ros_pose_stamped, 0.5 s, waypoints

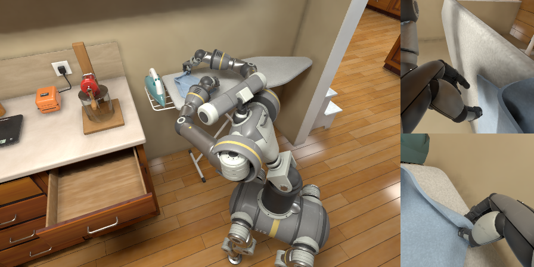R 798 -518 903, 10 -3 -99, 94 -33 11, 0, tips 13 35 103, 18 48 106, 3 45 105, -10 41 102, -23 42 92. L 583 -418 917, 56 -48 -67, 64 77 -1, 23, tips 13 -15 105, 13 -64 106, 5 -36 62, -8 -34 56, -18 -33 51. Camera 137 764 1768, 28 -65 -71, -92 -40 0
right_pose: {position: {x: 0.7981, y: -0.5182, z: 0.9033}, orientation: {x: 0.815, y: 0.577, z: 0.031, w: 0.044}}
right_gripper: {position: 0.0000}
right_thumb: {thumb_x: 0.0133, thumb_y: 0.0353, thumb_z: 0.1034}
right_index: {index_x: 0.0183, index_y: 0.0477, index_z: 0.1057}
right_middle: {middle_x: 0.0033, middle_y: 0.0453, middle_z: 0.1046}
right_ring: {ring_x: -0.0103, ring_y: 0.0406, ring_z: 0.1020}
right_little: {little_x: -0.0231, little_y: 0.0424, little_z: 0.0920}
left_pose: {position: {x: 0.5827, y: -0.4182, z: 0.9169}, orientation: {x: 0.308, y: 0.861, z: -0.144, w: 0.379}}
left_gripper: {position: 0.0228}
left_thumb: {thumb_x: 0.0127, thumb_y: -0.0149, thumb_z: 0.1047}
left_index: {index_x: 0.0126, index_y: -0.0643, index_z: 0.1056}
left_middle: {middle_x: 0.0054, middle_y: -0.0362, middle_z: 0.0624}
left_ring: {ring_x: -0.0084, ring_y: -0.0337, ring_z: 0.0557}
left_little: {little_x: -0.0183, little_y: -0.0329, little_z: 0.0506}

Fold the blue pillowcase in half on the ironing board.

right_pose: {position: {x: 0.7978, y: -0.5183, z: 0.9035}, orientation: {x: 0.815, y: 0.577, z: 0.032, w: 0.044}}
right_thumb: {thumb_x: 0.0148, thumb_y: 0.0527, thumb_z: 0.0950}
right_index: {index_x: 0.0168, index_y: 0.0353, index_z: 0.1010}
right_middle: {middle_x: 0.0037, middle_y: 0.0412, middle_z: 0.1027}
right_little: {little_x: -0.0230, little_y: 0.0428, little_z: 0.0920}
left_pose: {position: {x: 0.5812, y: -0.4259, z: 0.8886}, orientation: {x: 0.306, y: 0.859, z: -0.148, w: 0.383}}
left_gripper: {position: 0.0229}
left_thumb: {thumb_x: 0.0126, thumb_y: -0.0148, thumb_z: 0.1047}
left_index: {index_x: 0.0125, index_y: -0.0645, index_z: 0.1057}
left_middle: {middle_x: 0.0046, middle_y: -0.0362, middle_z: 0.0620}
left_ring: {ring_x: -0.0084, ring_y: -0.0343, ring_z: 0.0552}
left_little: {little_x: -0.0181, little_y: -0.0329, little_z: 0.0507}
